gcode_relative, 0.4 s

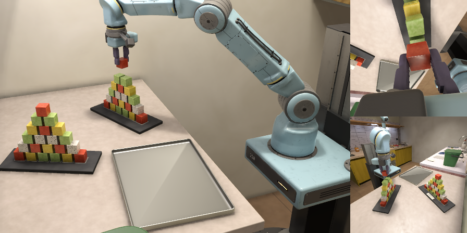R 576 -330 1102, 0 0 -100, -90 -44 0, 30. Base. Camera 865 959 1543, -32 -83 -45, -93 36 0

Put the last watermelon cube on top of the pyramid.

G91 G1 X0.0 Y-2.9 Z-1.0 A0.0 B0.0 C0.0 S28.9
